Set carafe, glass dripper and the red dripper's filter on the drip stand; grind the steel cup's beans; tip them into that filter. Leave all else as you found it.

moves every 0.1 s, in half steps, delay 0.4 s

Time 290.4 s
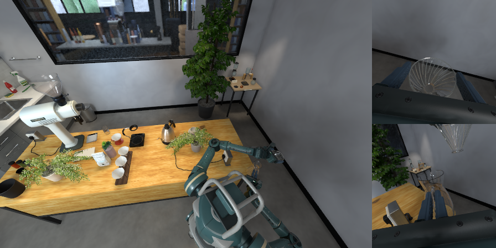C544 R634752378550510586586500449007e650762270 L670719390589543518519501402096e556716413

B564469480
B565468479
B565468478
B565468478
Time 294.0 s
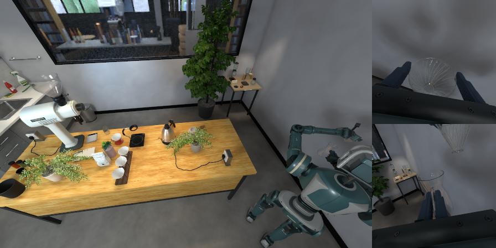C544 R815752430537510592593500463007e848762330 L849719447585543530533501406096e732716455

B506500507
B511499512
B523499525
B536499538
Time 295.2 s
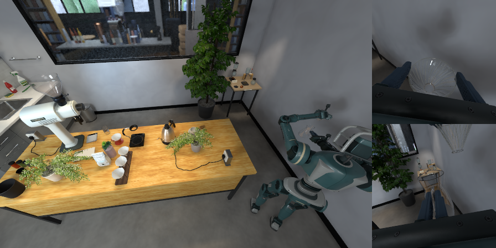C544 R807752483507510599600500493007e869762394 L834719510571543555561501421096e722716480

B546500550
B537499540
B526499528
B514499516
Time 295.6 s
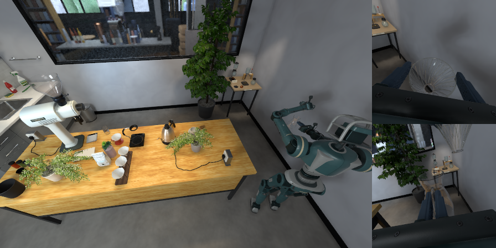C544 R792752520484510598599500516007e872762452 L812719552557543570577501437096e708716499

hold
hold
hold
hold
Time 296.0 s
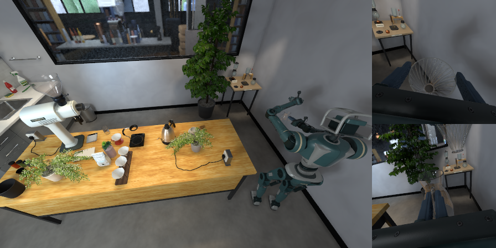C544 R782753535474510596597500526007e870762471 L799720570549543575583501445096e703716504

hold
hold
hold
R501498503500504500500 L504496506
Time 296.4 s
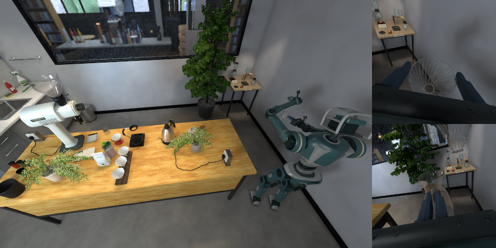C544 R781752535473510596596500527007e870762472 L798719570549543576584501446096e702716504

R503494508500508500500 L508492517500498500500
R504490515502514501500 L513486526
R508488521502518501500 L518484528501498498500
R507486523502520501500 L515484525
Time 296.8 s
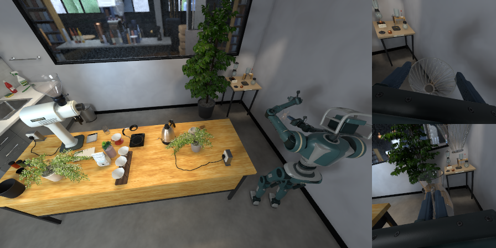C544 R781752536473510596596500527007e870762473 L798719570549543576584501446096e702716504

R506486520500520500500 L511488520
R504490515500516500500
R504494511502510501500
R503496503502506501500 L500498500
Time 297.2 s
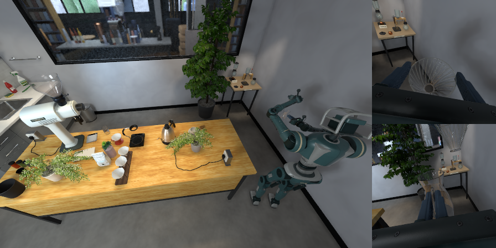C544 R783750540484510598599500516007e864762476 L801717576548543577585500447096e708714505

R502498501 L500498500500498500500
hold
hold
hold
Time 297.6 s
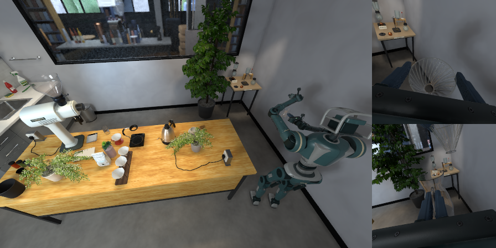C544 R783749543494510599600501506007e860761478 L802716578548543577585500447096e710714505

B502499502
B506497507
B512494513
L501502503 B517492518
B522490523
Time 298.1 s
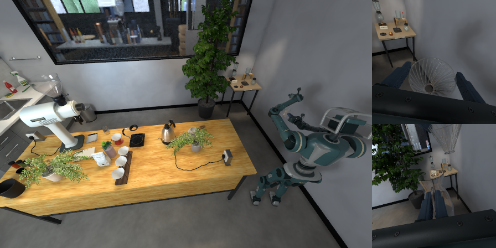C544 R784748543495510599600501504007e859762478 L802715578547543577585500448096e710714505

B526488528
B530486533
B535484537
B539482542
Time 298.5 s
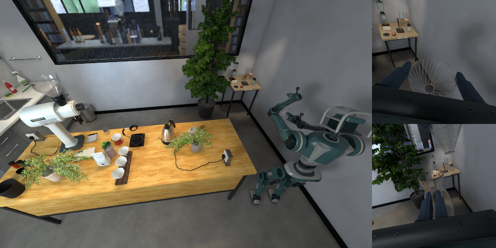C544 R782748547492510599600501508007e860762485 L798715583544543579587500451096e709714507

B543481546
B547480550
B551478554
B554477557
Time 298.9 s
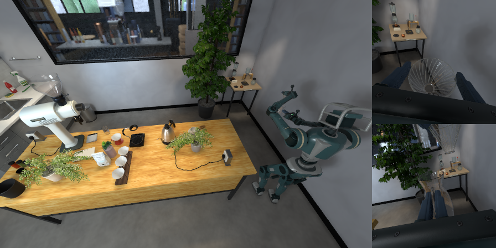C544 R775748561481510598598501519007e859762512 L787715598535543583592500461096e707714514

B556476560
B559475563
B561474565
B564473567
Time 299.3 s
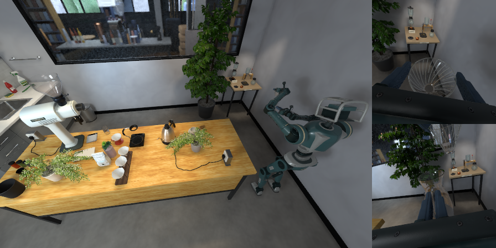C544 R764748577468510594595501532007e855762536 L772715616524543587596500474096e704714520

B565473569
B567473571
B567472572
B568472572
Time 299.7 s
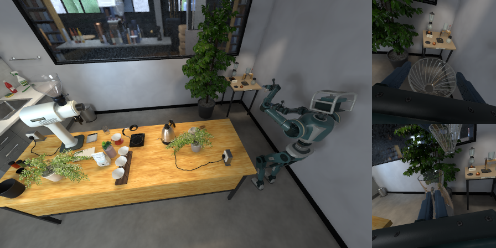C544 R746748597450510586587501550007e843762574 L746715636507543590600500492096e698714530

B568472572
B568472572
B568472572
B567472571
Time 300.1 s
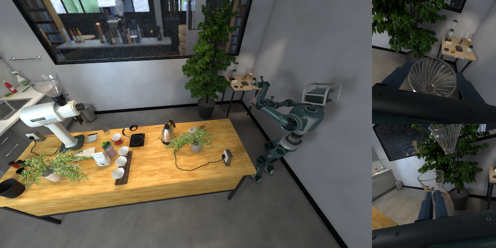C544 R722748614433510574574501567007e821762612 L713715652487543589599500514096e689714538

B565472569
B563473567
B562474565
B560475563
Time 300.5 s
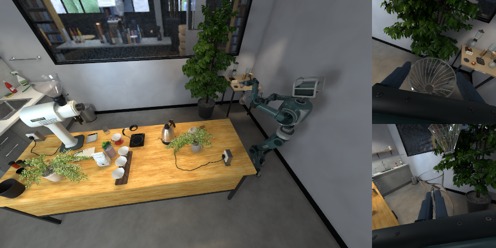C544 R693749626419510557558501582007e790762646 L676715662468543585594500535096e677714545

B557476560
B553477557
B550478554
B547479551
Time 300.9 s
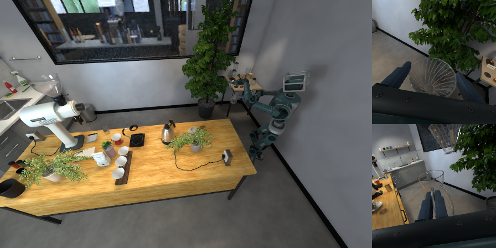C544 R665748632409510539540501592007e756762671 L641715663451543576584500554096e666714549

B543481547
B539483542
B535484537
B531486533
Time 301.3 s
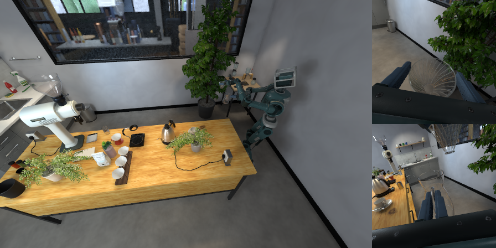C544 R637749631403510521521501598007e715762689 L608715657437543565572500569096e654714550

B526488528
B522490523
B517492518
B512494513
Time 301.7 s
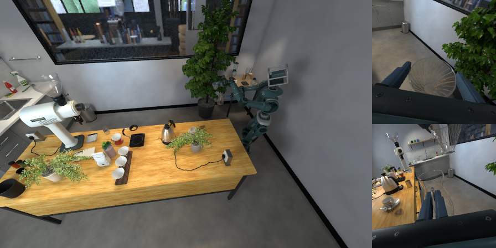C544 R622749628401510510510501600007e696762694 L589716651431543558564500577096e648714550

B507496508
B503498504
B502497504
B504494509
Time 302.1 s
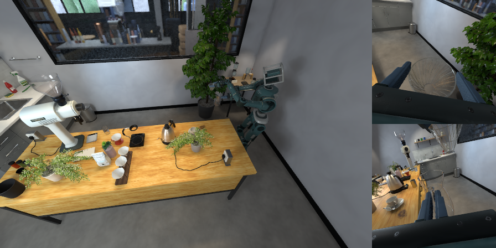C544 R611749626401510502502501600007e681762697 L578716646426543552558500581096e644714549

B507489516
B510484523
B513480529
B516476534
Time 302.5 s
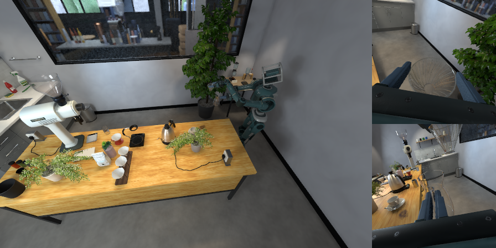C544 R609748625400510500501501600007e678762697 L575715645425543551557500582096e643714549

B518473538
B520470542
B522468546
B523466549
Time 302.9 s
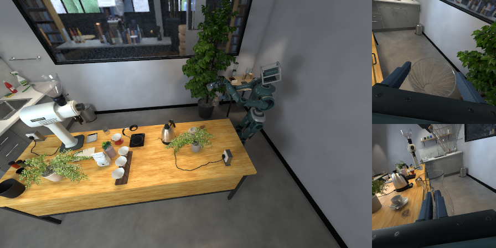C544 R606748623401510494494501600007e669762700 L571715641422543546551500586096e644714550

B524465551
B525464552
B525464553
B524465553
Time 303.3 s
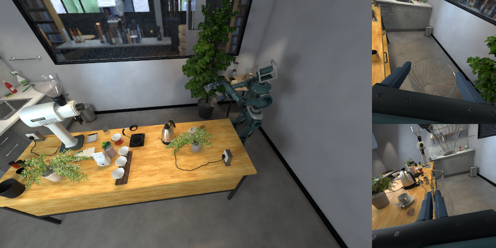C544 R598748619403510480480501598007e647762705 L560715631416543534538500592096e647714553

B524465551
B523466549
B522468546
B520471543
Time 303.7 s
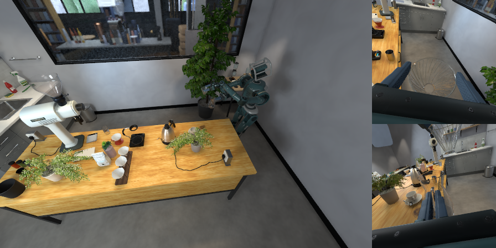C544 R591749614406510466466501594007e630762705 L552715621412543522525500597096e648714555

B518473539
B515476534
B513480528
B510484523
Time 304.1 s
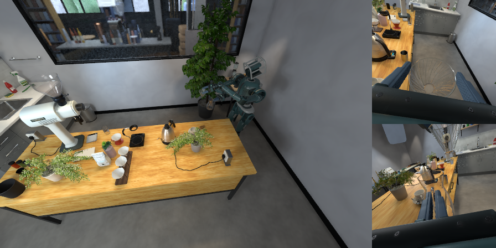C544 R583749607413510451451501587007e605762703 L544715607410543507508500600096e650714558

B508489517
B505493510
B502497504
B501497504
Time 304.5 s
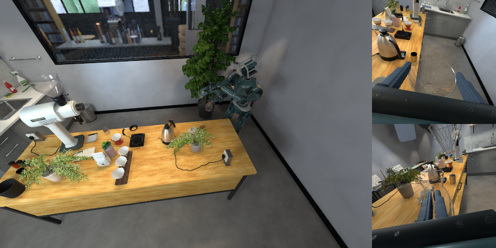C544 R579749602419510443443501582007e593762700 L540715599410543499499500600096e651714560

B502494508
B504489514
B507484521
B509480527
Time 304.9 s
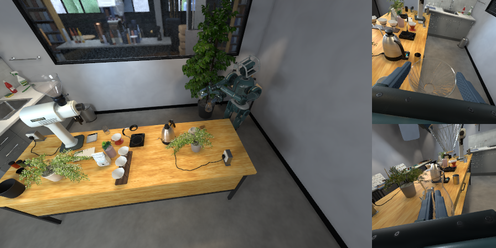C544 R578749601420510441440501580007e590762699 L539716596410543496496500600096e651714560

B510476531
B512473536
B513470540
B515468543
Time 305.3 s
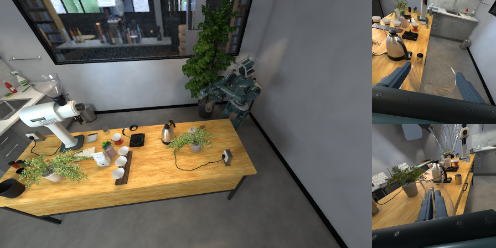C544 R578748599423510437436501577007e583762697 L539715592410543491491500600096e652714562

B516466546
B516464548
B516464549
B516464549
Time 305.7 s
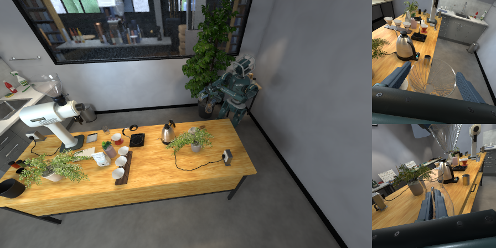C544 R576749594431510428428501570007e569762693 L538715583412543481480500598096e654714567

B516464548
B516464547
B516466546
B515468543
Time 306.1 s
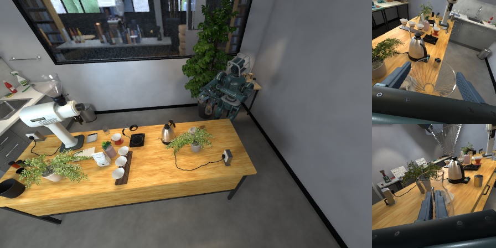C544 R574748588442510419419501558007e553762684 L539715572415543469465500594096e656714573

B513471539
B511474535
B510477531
B508481526
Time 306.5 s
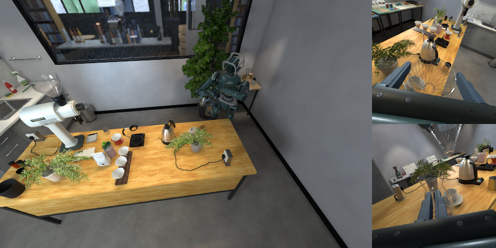C544 R573748582454510412411501546007e539762675 L540715561421543457452500588096e656714578

B506485520
B504490514
B503494508
hold
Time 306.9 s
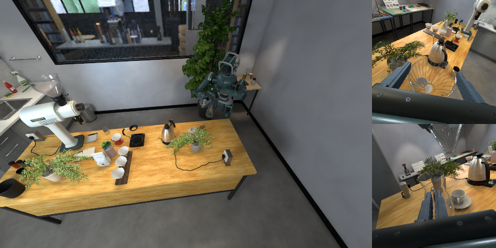C544 R574748578464510407407501537007e530762667 L543715553425543449444500583096e656714582

hold
hold
hold
hold
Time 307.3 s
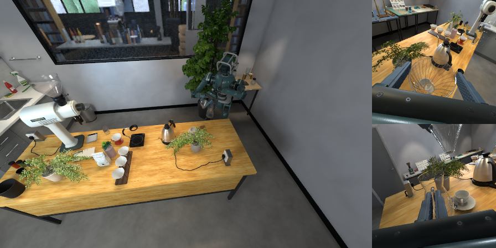C544 R574749576467510406406501533007e528762664 L544715550427543446440500580096e656714583

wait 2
B500499500
B501497501
B502495502
B502494502
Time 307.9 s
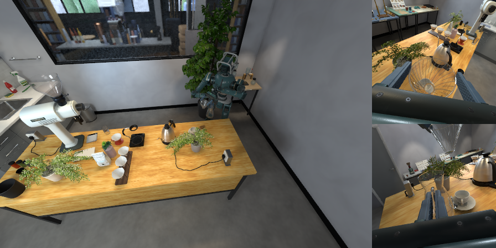C544 R574749576467510406406501533007e528762664 L544715550427543446441500580096e656714583

B502493502
B502492502
B503491503
B503490504
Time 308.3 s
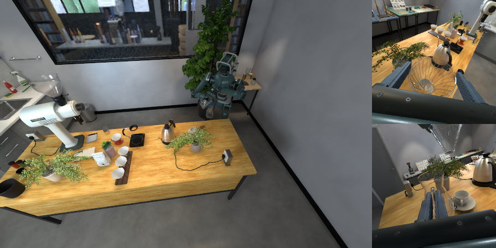C544 R572749576467510406406501533007e526762664 L543715550428543446440500580096e655714584

B503488504
B504487504
B505486505
B505485505
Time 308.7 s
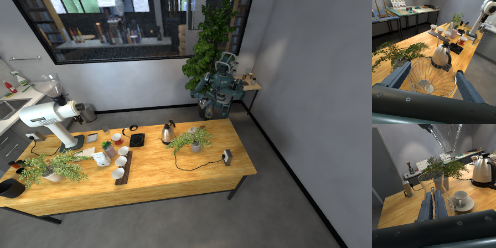C544 R570748577468510406405501532007e524762664 L541715551428543445440500580096e653714585

B505483505
B505482506
B506481507
B506480507
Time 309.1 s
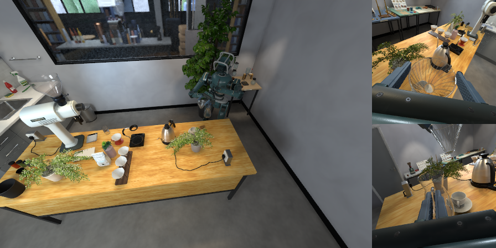C544 R565749577470510405405501531007e517762664 L536715550429543444438500579096e647714587

B506479507
B507478507
B507476507
B508475508
